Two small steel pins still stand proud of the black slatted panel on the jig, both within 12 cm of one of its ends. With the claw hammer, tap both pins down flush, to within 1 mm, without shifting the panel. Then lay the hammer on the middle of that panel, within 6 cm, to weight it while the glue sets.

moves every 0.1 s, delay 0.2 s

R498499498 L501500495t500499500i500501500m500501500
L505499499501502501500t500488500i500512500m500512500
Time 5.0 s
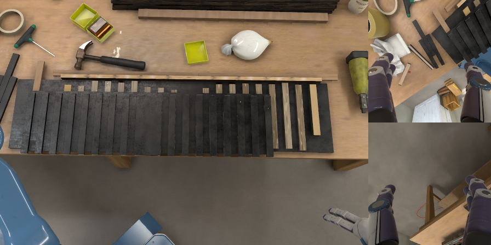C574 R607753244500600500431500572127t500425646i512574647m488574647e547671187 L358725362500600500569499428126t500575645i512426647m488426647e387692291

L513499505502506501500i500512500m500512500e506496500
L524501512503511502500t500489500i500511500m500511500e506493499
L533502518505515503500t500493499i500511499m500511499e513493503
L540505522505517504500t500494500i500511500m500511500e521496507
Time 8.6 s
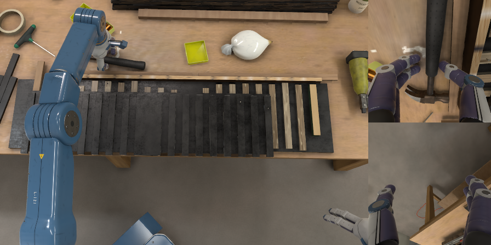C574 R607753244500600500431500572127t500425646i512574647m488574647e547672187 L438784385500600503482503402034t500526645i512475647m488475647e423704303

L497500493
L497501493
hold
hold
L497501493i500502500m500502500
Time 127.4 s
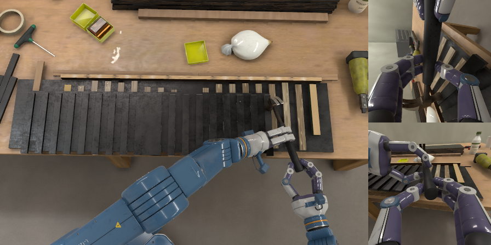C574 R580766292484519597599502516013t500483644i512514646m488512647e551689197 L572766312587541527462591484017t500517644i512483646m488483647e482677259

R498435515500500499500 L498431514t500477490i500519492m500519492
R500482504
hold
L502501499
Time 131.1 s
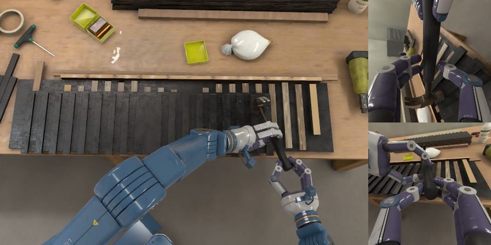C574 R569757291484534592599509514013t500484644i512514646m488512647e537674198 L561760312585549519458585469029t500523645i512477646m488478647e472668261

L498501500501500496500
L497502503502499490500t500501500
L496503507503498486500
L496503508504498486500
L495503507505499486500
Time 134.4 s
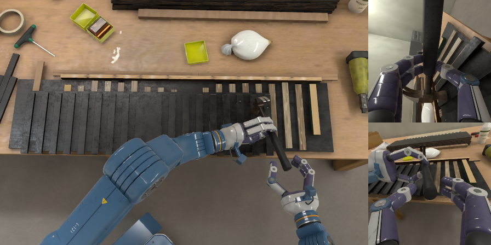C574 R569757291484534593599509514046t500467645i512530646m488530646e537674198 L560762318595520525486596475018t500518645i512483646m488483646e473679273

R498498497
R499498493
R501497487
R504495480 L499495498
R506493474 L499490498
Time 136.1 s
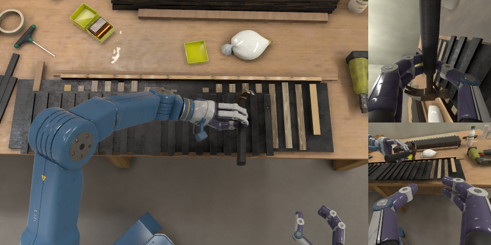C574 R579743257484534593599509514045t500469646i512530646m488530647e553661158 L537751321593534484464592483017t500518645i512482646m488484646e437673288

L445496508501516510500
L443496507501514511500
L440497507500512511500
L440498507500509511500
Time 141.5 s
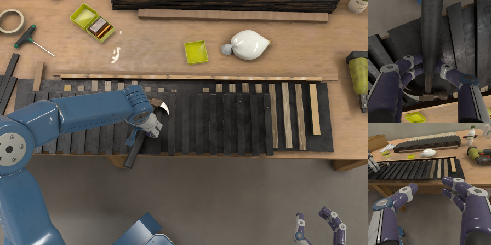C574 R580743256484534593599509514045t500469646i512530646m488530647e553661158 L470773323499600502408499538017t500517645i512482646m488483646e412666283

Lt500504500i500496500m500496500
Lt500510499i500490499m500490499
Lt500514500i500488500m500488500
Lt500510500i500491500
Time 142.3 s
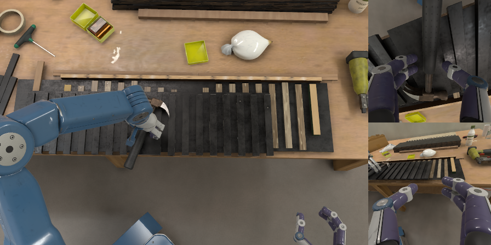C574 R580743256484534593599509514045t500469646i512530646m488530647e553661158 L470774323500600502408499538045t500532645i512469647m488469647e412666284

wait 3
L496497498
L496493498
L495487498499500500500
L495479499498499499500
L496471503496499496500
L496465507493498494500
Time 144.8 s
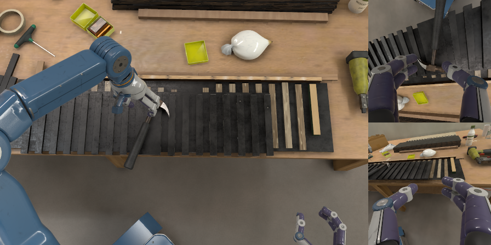C574 R580743256484534593599509514045t500469646i512530646m488530647e553661158 L470746330518597483408523531045t500532645i512469647m488469646e402667281

hold
hold
hold
hold
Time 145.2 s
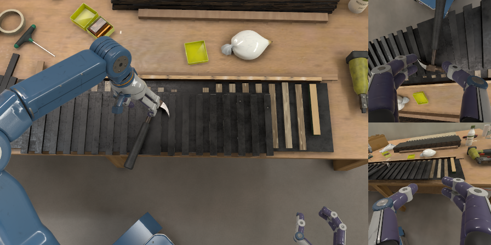C574 R580743256484534593599509514045t500469646i512530646m488530647e553661158 L470746330518597483408523531045t500532645i512469647m488469646e402667281

done
